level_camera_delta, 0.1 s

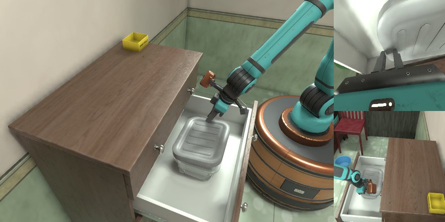R 193 671 724, -39 92 8, -39 -9 -92, 21. Camera 816, 1 66 75, 100 -1 0

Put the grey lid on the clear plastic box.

R503501492500499500479
